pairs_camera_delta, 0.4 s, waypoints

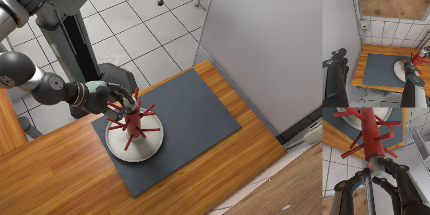R -107 -13 736, 66 13 74, -18 -93 32, 31, tips 0 -22 144, 23 10 148, 0 27 147, -23 -4 141. L 57 -371 775, 50 86 8, -83 50 -26, 126, tips 0 76 145, 23 -74 147, 0 -74 147, -23 -74 147. Base. Camera 1846, 4 -43 -90

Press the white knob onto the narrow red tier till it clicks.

R: position x=-1 y=+0 z=+2 rotation rx=-0.1 ry=-0.1 rz=+0.2 grip=-15 thumb thumb_x=+0 thumb_y=+23 thumb_z=-10 index index_x=+0 index_y=-21 index_z=-10 middle middle_x=+0 middle_y=-17 middle_z=-5 ring ring_x=+0 ring_y=-1 ring_z=+0 | L: position x=-1 y=-1 z=-1 rotation rx=-0.1 ry=+0.1 rz=+0.0 | base forward=+0 left=+0 turn_left=+0.0
